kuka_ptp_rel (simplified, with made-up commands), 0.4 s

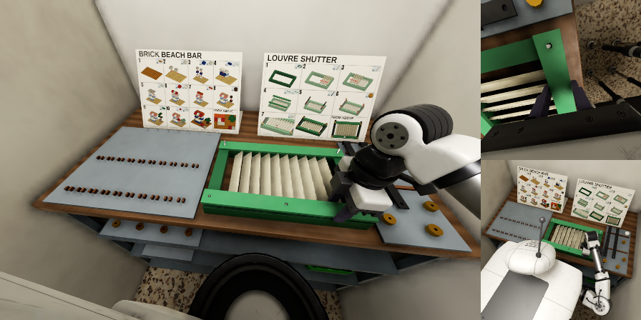R joints 105 103 -62 134 121 -100 -62, 484 -164 881, -1 2 -100, -99 -12 1, 39. Torso joints 448. Base. Camera 249 18 1241, 68 16 -72, 22 -97 0

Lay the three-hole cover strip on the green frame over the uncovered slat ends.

PTP_REL {A1 0.30, A2 0.61, A3 -0.92, A4 1.09, A5 -1.20, A6 1.13, A7 -0.28}
GRIP(29.5)
SET_torso({t1 -1.8})
